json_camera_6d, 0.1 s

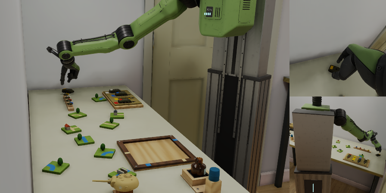R -394 -77 1722, -34 85 40, 41 -25 87, 22, tips 15 21 125, 15 72 126, 6 44 74, -10 40 66. Base. Camera 463, 3 -96 -27
{"arm": {"position": [-0.394, -0.077, 1.722], "rotation": [-0.846, -0.461, 0.269, 0.415, -0.251, 0.875], "gripper": 0.022, "thumb": [0.015, 0.021, 0.125], "index": [0.015, 0.072, 0.126], "middle": [0.006, 0.044, 0.074], "ring": [-0.010, 0.040, 0.066]}, "base": [0.000, 0.000, 0.000]}

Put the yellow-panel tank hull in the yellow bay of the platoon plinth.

{"arm": {"position": [-0.395, -0.076, 1.723], "rotation": [-0.846, -0.458, 0.273, 0.416, -0.247, 0.875], "gripper": 0.022, "thumb": [0.015, 0.021, 0.125], "index": [0.015, 0.072, 0.125], "middle": [0.006, 0.044, 0.074], "ring": [-0.010, 0.040, 0.066]}, "base": [0.000, 0.000, 0.000]}
